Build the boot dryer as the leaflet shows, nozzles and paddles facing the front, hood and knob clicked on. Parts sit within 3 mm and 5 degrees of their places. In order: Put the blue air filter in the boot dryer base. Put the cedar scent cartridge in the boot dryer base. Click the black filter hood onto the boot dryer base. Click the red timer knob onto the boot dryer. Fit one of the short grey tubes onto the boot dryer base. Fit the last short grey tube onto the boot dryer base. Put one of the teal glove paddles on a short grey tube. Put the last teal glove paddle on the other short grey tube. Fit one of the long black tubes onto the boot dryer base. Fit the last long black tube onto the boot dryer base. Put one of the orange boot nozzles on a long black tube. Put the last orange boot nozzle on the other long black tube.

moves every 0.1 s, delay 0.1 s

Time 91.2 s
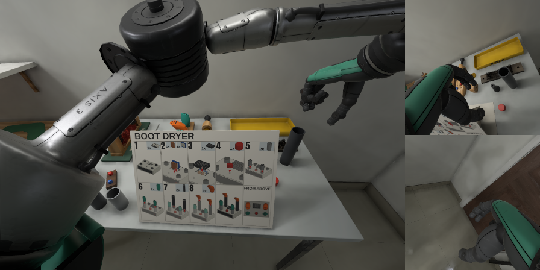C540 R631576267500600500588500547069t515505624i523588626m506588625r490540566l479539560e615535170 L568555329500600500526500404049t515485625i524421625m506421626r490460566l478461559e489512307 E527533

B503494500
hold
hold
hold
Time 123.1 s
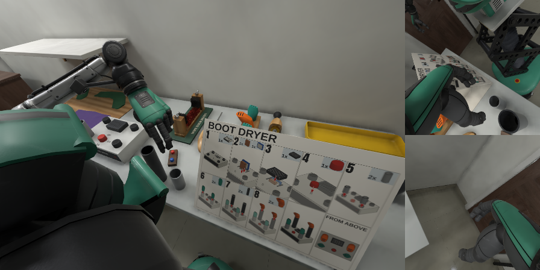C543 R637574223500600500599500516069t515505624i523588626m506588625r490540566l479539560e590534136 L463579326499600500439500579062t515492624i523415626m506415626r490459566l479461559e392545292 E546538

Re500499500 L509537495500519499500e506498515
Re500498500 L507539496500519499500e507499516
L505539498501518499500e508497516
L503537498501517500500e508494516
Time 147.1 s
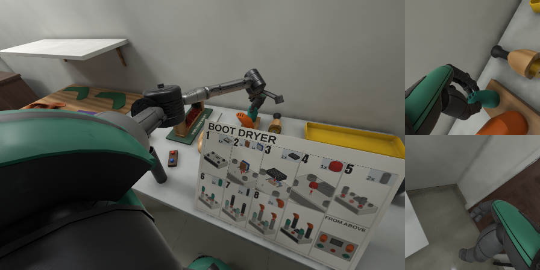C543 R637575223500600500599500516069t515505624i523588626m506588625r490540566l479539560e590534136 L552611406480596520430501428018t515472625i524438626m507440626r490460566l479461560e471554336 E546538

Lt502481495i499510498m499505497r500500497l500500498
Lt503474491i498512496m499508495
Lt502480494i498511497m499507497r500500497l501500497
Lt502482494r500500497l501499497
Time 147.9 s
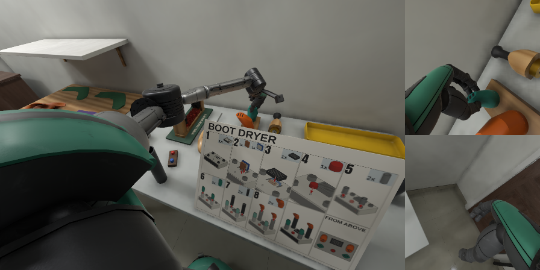C543 R637575223500600500599500516069t515505624i523588626m506588625r490540566l479539560e590534136 L552609406480596520430500428014t515470624i524440626m507441625r490460560l479460555e470553337 E546538

L495451499t502478492i498513495m499509496r500499497l500499498
L489446498t503476491i497514494m499510495l500499498
L480448497499499500500t503475490i497515494m499511495r500499498
L471452497499498500500t504475491l500499499e473480504
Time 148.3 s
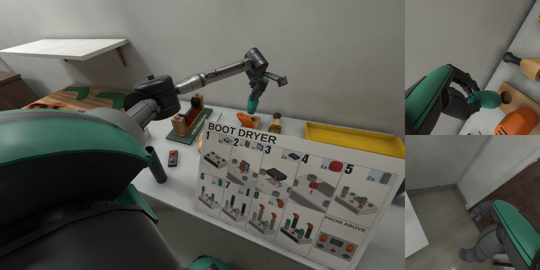C543 R637575223500600500599500516069t515505624i523588626m506588625r490540566l479539560e590534136 L549589405480596520430501428014t514469624i524440625m506440625r490459557l478459552e464546339 E546538

L462460496r500499499l500499499
L456465495500498500500r500499499
L451472495499497500500
L448477495499497500500
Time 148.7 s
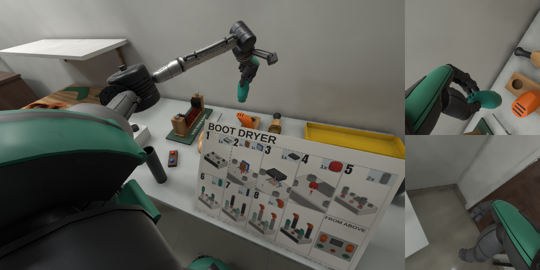C543 R638575223500600500599500516069t515505624i523588626m506588625r490540566l479539560e590534136 L533573403480596520432501426014t514469624i524440625m506441625r490458556l478458551e448540339 E546538

L446482494499497501500
L445486494500497501500
L444489494499497501500
L443491494499497500500
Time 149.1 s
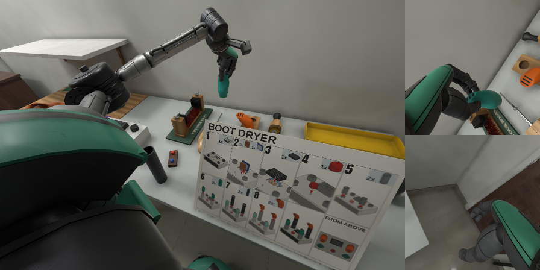C543 R637575223500600500599500516069t515505624i523588626m506588625r490540566l479539560e590534136 L511566401479596519435501424014t514469624i524440625m506441625r490458556l478458551e430537333 E546538

L443493494499497500500
L443495494499497500500
L444497494499497500500
L444498494500497500500
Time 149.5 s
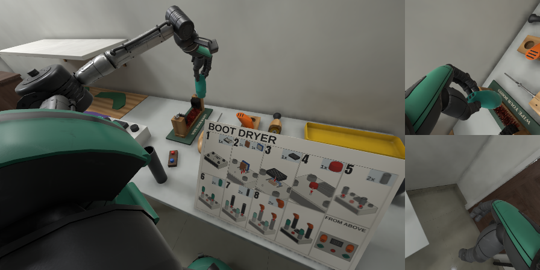C543 R638575223500600500599500516069t515505624i523588626m506588625r490540566l479539560e590534136 L487563399478596517439500421014t514469624i524440625m506441625r490458556l478458551e412533322 E546538

L444499494500497500500
L443500494e471492466
L443501494499497500500e475496467
L444501494500497500500
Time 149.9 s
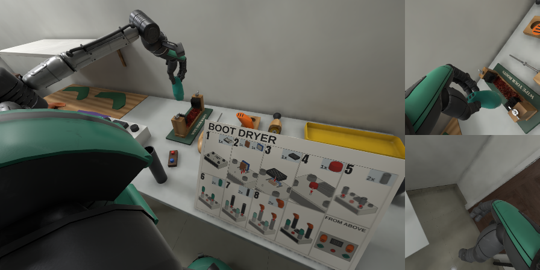C543 R637575223500600500599500516069t515505624i523588626m506588625r490540566l479539560e590534136 L464563397478596517441501419014t514469624i524440625m506441625r490458556l478458551e400529308 E546538

L444502494500497500500
L444503494499497501500
L444503494499497501500
L444503494500497500500
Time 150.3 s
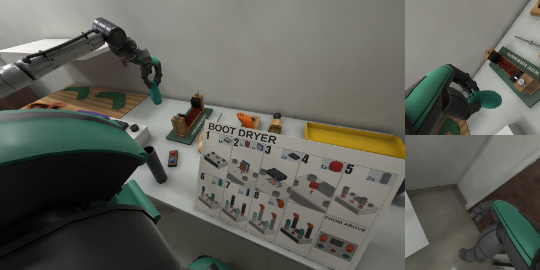C543 R638575223500600500599500516069t515505624i523588626m506588625r490540566l479539560e590534136 L441564394477596515445500416014t514469624i524440625m506441625r490458556l478458551e393527295 E546538

L443503494500497500500
L443503494500497500500e492505477
L444503494500497500500
L444503494500497500500
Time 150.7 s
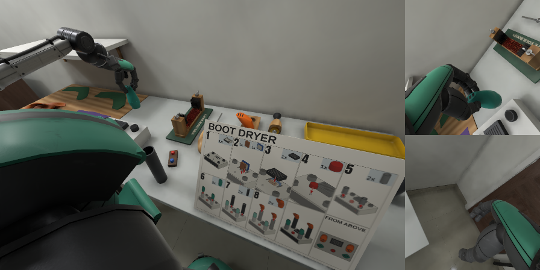C543 R638575223500600500599500516069t515505624i523588626m506588625r490540566l479539560e590534136 L417566392476596515449500414014t514469624i524440625m506441625r490458556l478458551e389529285 E546538

L444503494500497501500
L444504494500497501500
L444504494500497500500
L444504493500497500500t505475491i497516494m500510496r500499500
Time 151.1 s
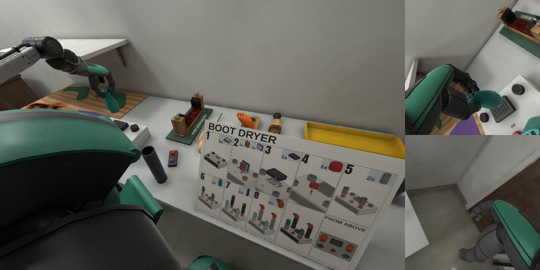C543 R638575223500600500599500516069t515505624i523588626m506588625r490540566l479539560e590534136 L394567390476596514452500412014t514469624i524440625m506441625r490458556l478458551e388531280 E546538

L444505494500497500500
L445505494500497500500
L446505494500497501500
L449506495500497501500
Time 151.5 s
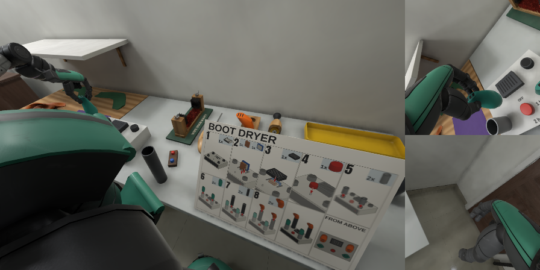C543 R638575223500600500599500516069t515505624i523588626m506588625r490540566l479539560e590534136 L371569387476596513456501410014t515469624i523440626m507441625r490457556l478458551e388533280 E546538

L459507496
L473507497
L485505498500499501500
hold
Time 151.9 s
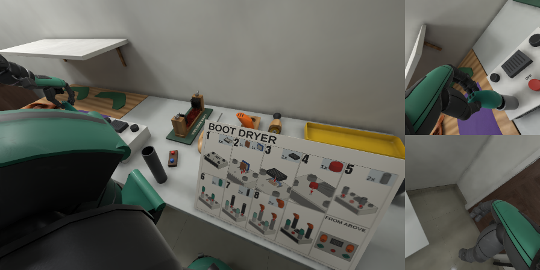C543 R638575223500600500599500516069t515505624i523588626m506588625r490540566l479539560e590534136 L355572386475596512458500409014t515469624i523440626m507441625r490457556l478458551e389535284 E546538

hold
hold
hold
L500501500500499499500
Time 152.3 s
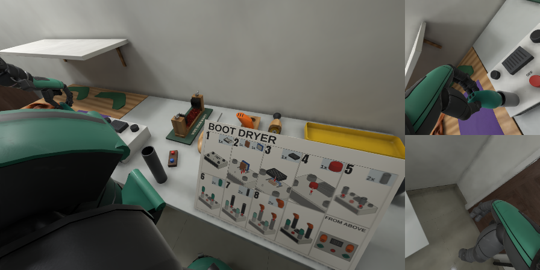C543 R638575223500600500599500516069t515505624i523588626m506588625r490540566l479539560e590534136 L355573386474596512458500409014t515469624i523440626m507441625r490457556l478458551e389535284 E546538

L500502500500499498500
L501502501501499498500
L501503501501499499500
L500506500500499499500
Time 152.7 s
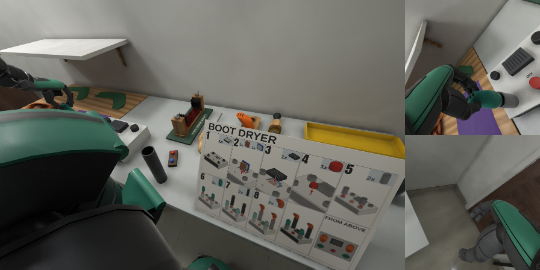C543 R638575223500600500599500516069t515505624i523588626m506588625r490540566l479539560e590534136 L355574386476596512460502408014t515469624i523440626m507441625r490457556l478458551e389536284 E546538

L500509499
L500511500
L500512500
L500512500
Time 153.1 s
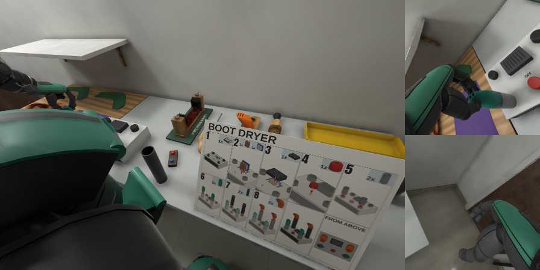C543 R638575223500600500599500516069t515505624i523588626m506588625r490540566l479539560e590534136 L355578386477597512460502408014t515469624i523440626m507441625r490457556l478458551e389538284 E546538

L500509500
L500505500
hold
hold
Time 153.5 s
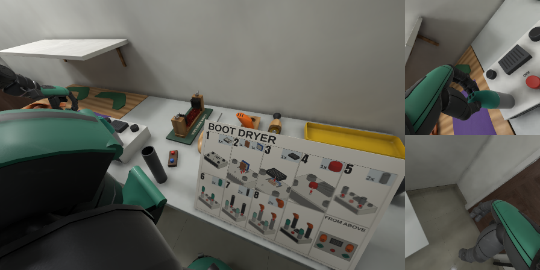C543 R637575223500600500599500516069t515505624i523588626m506588625r490540566l479539560e590534136 L355580386477597512460502408014t515470624i523440626m507441625r490457556l478458551e389539284 E546538

hold
L500501500t502487496i499508497m499505498
L500500500t500499500i500500501m500501500
L500499500t500501500i500499500m500499500
L500498500t500501500i500498500m500498500
L499493500t500501499i500498499m500498499
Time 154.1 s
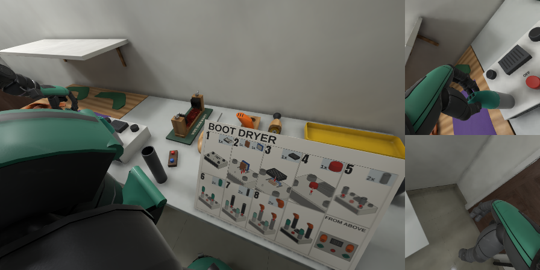C543 R637575223500600500599500516069t515505624i523588626m506588625r490540566l479539560e590534136 L355580386477597512460502408018t514472625i523438626m507439626r490457556l478458551e389538283 E546538

L500484500t500502500i500497500m500497500
L504470498t500506500i500492500m500492500r500502503l501502502
L512461496500501500500t500501500i500496500m500496500r500503504l501502503
L528465492500503500500t501505500i500493500m500492500r500502506l501502506
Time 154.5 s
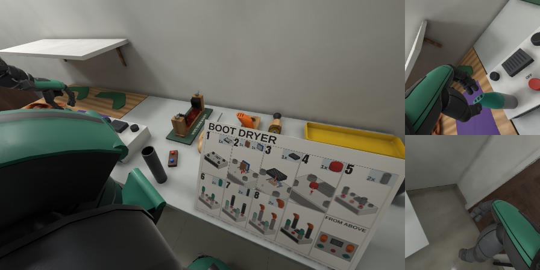C543 R638575223500600500599500516069t515505624i523588626m506588625r490540566l479539560e590534136 L357569385477597512460502408028t514475624i523432626m507433625r490459558l479460553e388534283 E546538

L544476488499504499500t501509500i500490500m500489500
L552484485499505499500t500515500i500485500m499484500r500500503l500501503
L554488484498505499500t500514500i500486499m499486500r500500502l500500502
L555490483498505498500r500500502l500500502
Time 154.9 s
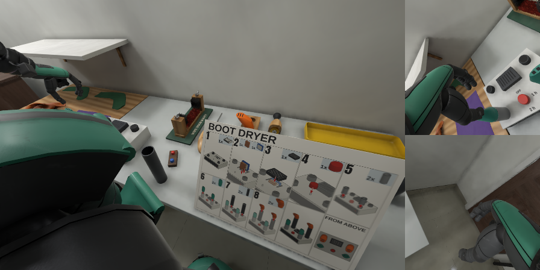C543 R638575223500600500599500516069t515505624i523588626m506588625r490540566l479539560e590534136 L376561380478597512454501411055t515488624i523418626m506418625r490460563l479461557e387531273 E546538

L556491484498505498500t500504500r500500502
L556492484499506498500i500499500r500500502
L556492484499506498500l500500501
L556493484498506498500
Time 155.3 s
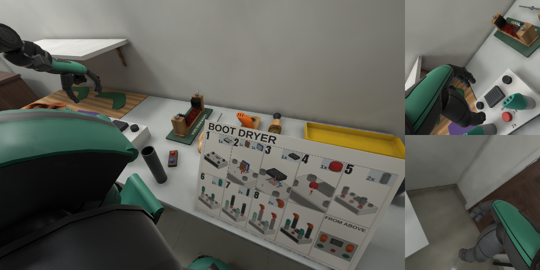C543 R637575223500600500599500516069t515505624i523588626m506588625r490540566l479539560e590534136 L399558373480597512447500415063t515492624i523414625m506414625r490460565l479461559e387529266 E546538

L556493484498505498500
L556494484498505498500e500505503
L556494484498505498500e499512508
L556494484499506498500e500507511
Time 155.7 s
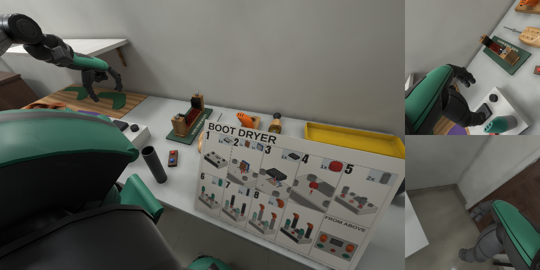C543 R637575223500600500599500516069t515505624i523588626m506588625r490540566l479539560e590534136 L423555366483598511441499419063t515492624i523414625m506414625r490460566l478461560e387530267 E546538

L555494484499506499500e500499511
L555495484498505499500e501495515
L555495484498505499500e502494520
L556495485498506498500
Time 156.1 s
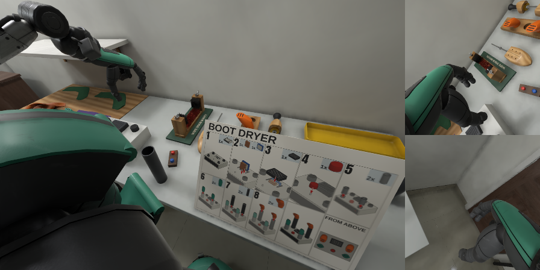C543 R637575223500600500599500516069t515505624i523588626m506588625r490540566l479539560e590534136 L446553359485598511435498424063t515492624i523414625m506414625r490460566l478461560e387529273 E546538

L556494485499506498500
L555495484499505498500
L555495484499505499500
L555495484498505499500
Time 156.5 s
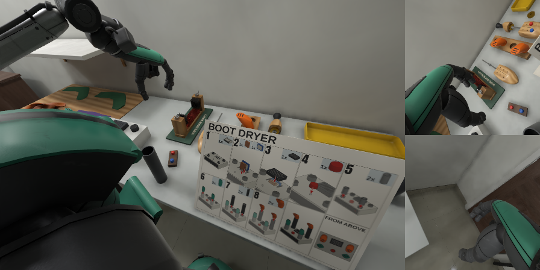C543 R638575223500600500599500516069t515505624i523588626m506588625r490540566l479539560e590534136 L469551352487599510430498429063t515492624i523414625m506414625r490460566l478461560e390526285 E546538

L556495484498506499500e518500549
L555496484499506498500e523505551
L555496485499505498500
L555495485499505499500
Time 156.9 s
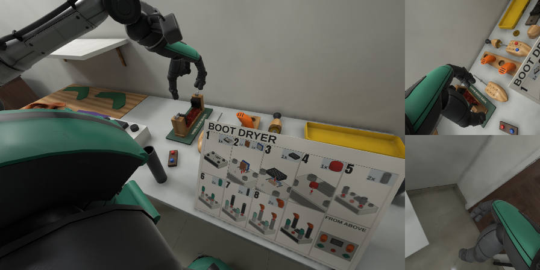C543 R637574223500600500599500516069t515505624i523588626m506588625r490540566l479539560e590534136 L492549345490599509424498435063t515492624i523414625m506414625r490460566l478461560e399527306 E546538

L556496484499505499500
L556497484499505499500
L556497484499506499500
L556497483498506499500e565515538
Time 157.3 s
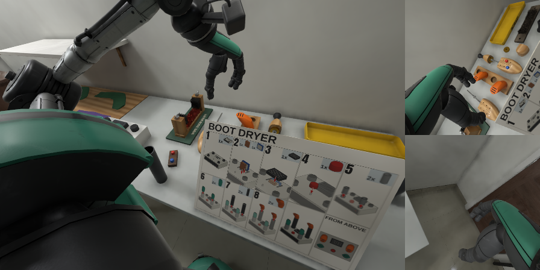C543 R637575223500600500599500516069t515505624i523588626m506588625r490540566l479539560e590534136 L515547338491599508420498440063t515492624i523414625m506414625r490460566l478461560e422535329 E546538

L556498483499506498500e564511528
L556498483499505498500e563509521
L556500483499505499500e563505514
L556500484499506499500
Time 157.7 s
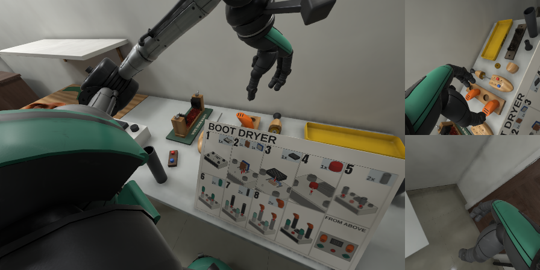C543 R637575223500600500599500516069t515505624i523588626m506588625r490540566l479539560e590534136 L538547332493600506415497447063t515492624i523414625m506414625r490460566l478461560e449538339 E546538

L556500484499506498500
L555501484499505498500
L555502483499505498500
L556503484499506498500
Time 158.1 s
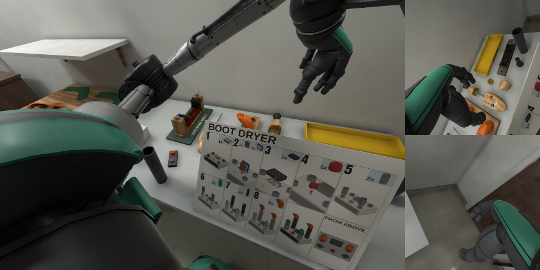C543 R638575223500600500599500516069t515505624i523588626m506588625r490540566l479539560e590534136 L561547325494600505412497453063t515492624i523414625m506414625r490460566l478461560e472539339 E546538

L556504484499506498500
L556505484499505498500e543495487
L555506484499505498500
L555508485499505498500
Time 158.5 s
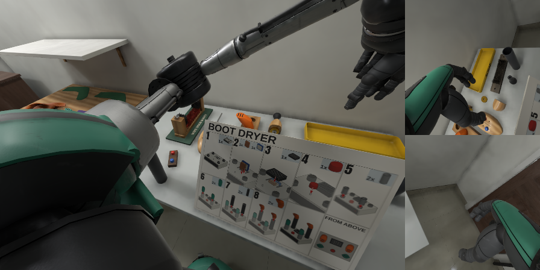C543 R637574223500600500599500516069t515505624i523588626m506588625r490540566l479539560e590534136 L587550317496600503408497461063t515492624i523414625m506414625r490460566l478461560e491537333 E546538

L554510485499506498500
L554513485499505498500
L553515486499505497500
L552519486499505497500
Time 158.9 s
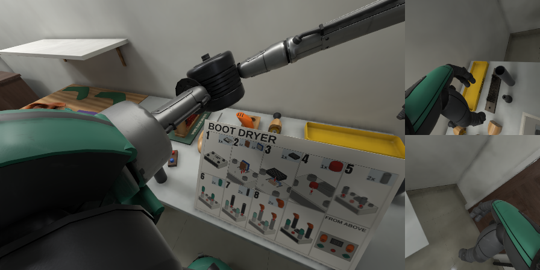C543 R637574223500600500599500516069t515505624i523588626m506588625r490540566l479539560e590534136 L607554311497600502406498467063t515492624i523414625m506414625r490460566l478461560e507536322 E546538

L550524487499505498500
L547531488499505498500e529498467
L542537489499504498500e524494469
L533541493500503498500e517496474
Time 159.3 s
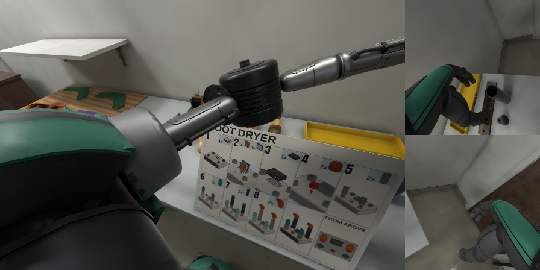C543 R638575223500600500599500516069t515505624i523588626m506588625r490540566l479539560e590534136 L626567305498600500403498474063t515492624i523414625m506414625r490460566l478461560e520535308 E546538

L523543496500502498500e512502480
L513534500e505504490
L505523501e501505497
L501511502
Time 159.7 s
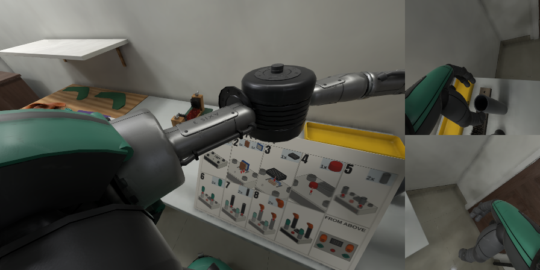C543 R637575223500600500599500516069t515505624i523588626m506588625r490540566l479539560e590534136 L632581303499600501403499476063t515492624i523414625m506414625r490460566l478461560e524536302 E546538

hold
hold
L499500500
hold
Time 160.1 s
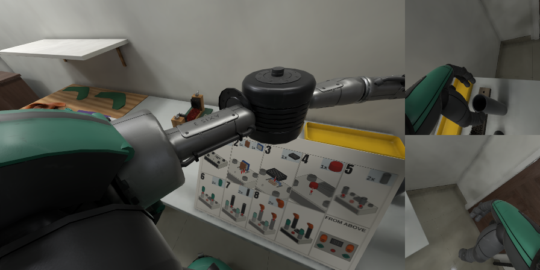C543 R637575223500600500599500516069t515505624i523588626m506588625r490540566l479539560e590534136 L633582303500600500403500476063t515492624i523414625m506414625r490460566l478461560e524536302 E546538

hold
L498504504
L496510507499500499500t500497500i500503500m500503500
L496521507t500495500i500506500m500505500
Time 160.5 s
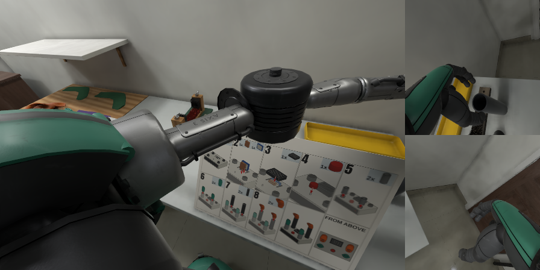C543 R637575223500600500599500516069t515505624i523588626m506588625r490540566l479539560e590534136 L632584305500600500403500476062t515492624i523415625m506415625r490460566l478461560e523538304 E546538

L498529505t500495500
L499527501t500495500i500505500m500505500
L500518500t500496500i500505500m500505500
L500509500t500496500i500505500m500505500
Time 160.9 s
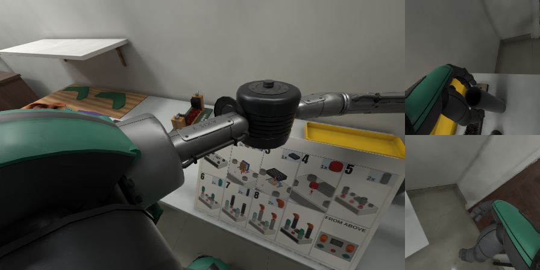C543 R637575223500600500599500516069t515505624i523588626m506588625r490540566l479539560e590534136 L631594306500600499403500476049t515486624i523422625m506421625r490460566l478461560e522543304 E546538

Lt500496500i500505500m500505500
Lt500496500i500504500m500505500
Lt500496500i500504500m500505500
Lt500496500i500504500m500505500
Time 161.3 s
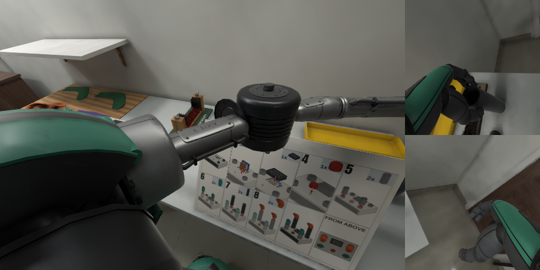C543 R637575223500600500599500516069t515505624i523588626m506588625r490540566l479539560e590534136 L631595306501600499403500475040t515482625i523427625m506427626r490460566l478461560e522543304 E546538

Lt500495499i500502500m500502499
Lt501483497i499507499m500507498r500500498l501500498
Lt502472492i499512497m500512495r500500497
L499498500t503469491i499515496m500514495l501500497
L499493500t503469491i498517496m500517495r500500497l501500497
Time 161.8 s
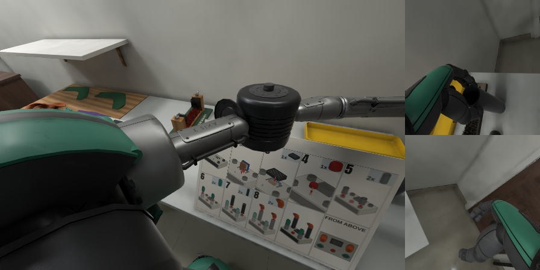C543 R637575223500600500599500516069t515505624i523588626m506588625r490540566l479539560e590534136 L631595306501600499403500476036t515479624i524428625m506428625r490460564l479461558e522543304 E546538

L500484500r500500497
L499469500l500500498
L496456501500499500500r500500497l500500498e497477507
L490448504500498500500
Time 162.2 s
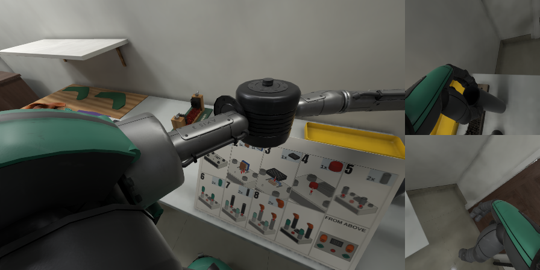C543 R637575223500600500599500516069t515505624i523588626m506588625r490540566l479539560e590534136 L631586306501600499403501475036t515480624i524429625m506429626r491460561l479461555e521538306 E546538

L484446506500498500500t503468490r499499497l500499498e488471517
L478448508500497500500e482472521
L472452510500496501500
L467456513499495501500r500499498l500499499
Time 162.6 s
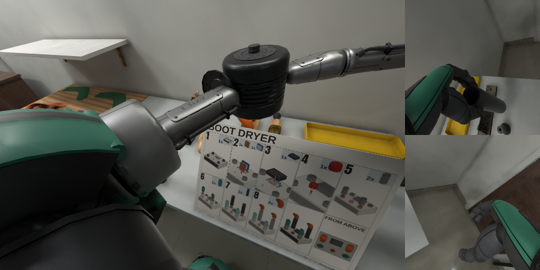C543 R638575223500600500599500516069t515505624i523588626m506588625r490540566l479539560e590534136 L624565309501600500404501472036t515480624i524429625m506429626r490459558l479460553e515527314 E546538

L463459515499494500500
L459463516500494500500
L456466517500494501500m500515494r500498499l500499499e466484523
L454470517500493501500e465486521
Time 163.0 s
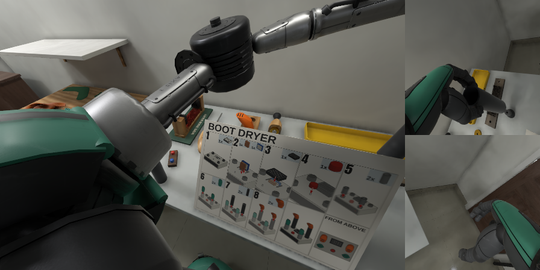C543 R637575223500600500599500516069t515505624i523588626m506588625r490540566l479539560e590534136 L608549315501600500407501464036t516480624i524429625m506429626r490458556l478459552e502520325 E546538

L453473518499492501500e461489520
L452476519499493501500e460492518
L450478519500493501500e460493516
L449479519500492501500e460494513
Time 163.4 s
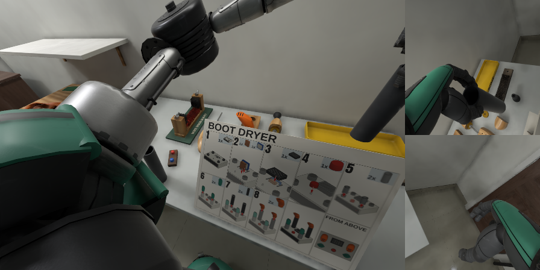C543 R637574223500600500599500516069t515505624i523588626m506588625r490540566l479539560e590534136 L586537323501600500412501453036t516480624i524429625m506429625r490457556l478458551e485516332 E546538

L449482520500492501500e459496511
L449484520499492501500
L449485520499492501500
L448487520500492501500
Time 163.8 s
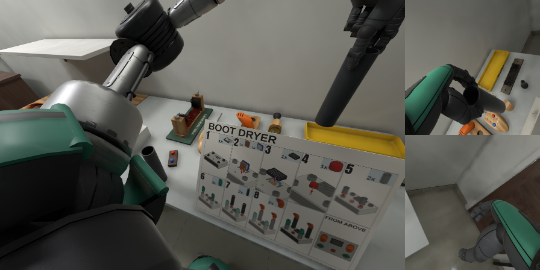C543 R637575223500600500599500516069t515505624i523588626m506588625r490540566l479539560e590534136 L568531330501600500417501444036t516480624i524429625m506429625r490457556l478458551e468516336 E546538

L448487521500492501500
L447488521500492501500e457500499
L447489521499492500500e455500496
L447491520500492500500
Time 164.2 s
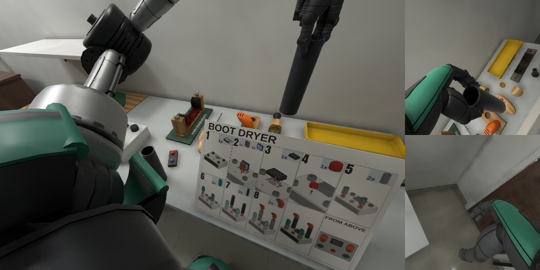C543 R638575223500600500599500516069t515505624i523588626m506588625r490540566l479539560e590534136 L544525340501600500425501434036t516480624i524429625m506429625r490457556l478458551e450517336 E546538

L447492520500492501500
L448491520500492501500
L448492521499492501500
L448493521500492501500
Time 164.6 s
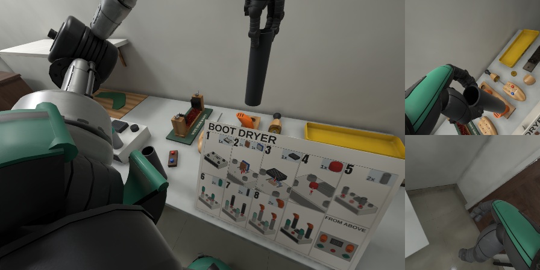C543 R637575223500600500599500516069t515505624i523588626m506588625r490540566l479539560e590534136 L525522348501600500432501427036t516480624i524429625m506429625r490457556l478458551e434521333 E546538

L447494520500492500500
L447494520500492500500
L447495520500492501500
L448495520500492501500
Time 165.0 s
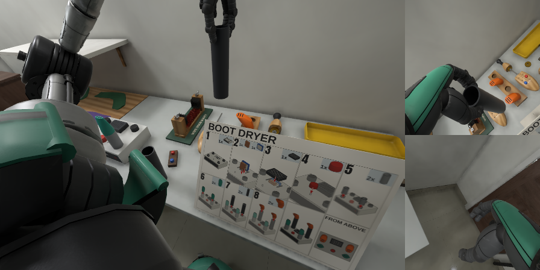C543 R638575223500600500599500516069t515505624i523588626m506588625r490540566l479539560e590534136 L503520356501600500441501420036t516480624i524429625m506429625r490457556l478458551e421526328 E546538

L448496520500492501500
L447497520500492500500
L447497521500492500500
L447497521500492501500
